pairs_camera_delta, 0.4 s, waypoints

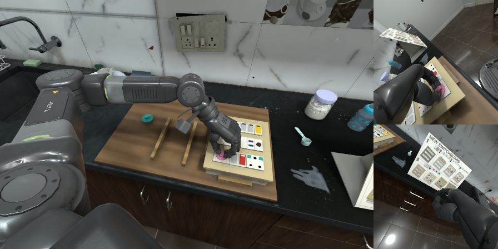R 561 297 142, 2 69 72, 38 -67 64, 0, tips 33 78 95, 28 110 121, 5 40 64, -10 38 59, -22 38 55. L 110 84 553, 4 70 71, -93 -24 29, 7, tips 15 -35 123, 23 -58 124, 6 -56 124, -10 -42 56, -22 -42 51. Base. Head 38 44. Camera 540, -2 -70 -72

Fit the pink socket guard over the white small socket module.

R: position x=+0 y=+0 z=-1 rotation rx=+0.0 ry=+0.1 rz=-0.1 thumb thumb_x=+0 thumb_y=+0 thumb_z=+0 index index_x=+0 index_y=+0 index_z=+0 middle middle_x=+0 middle_y=+0 middle_z=+1 ring ring_x=+0 ring_y=+0 ring_z=+0 little little_x=+0 little_y=+0 little_z=+0 | L: position x=-1 y=+7 z=+7 rotation rx=+0.1 ry=+0.0 rz=+0.0 grip=-7 thumb thumb_x=+0 thumb_y=-17 thumb_z=-6 index index_x=-1 index_y=+8 index_z=-3 middle middle_x=-1 middle_y=+10 middle_z=-5 ring ring_x=+0 ring_y=+1 ring_z=+1 little little_x=+0 little_y=+0 little_z=+0 | base forward=+0 left=+0 turn_left=+0.0 | head pan=-0.1 tilt=+0.0
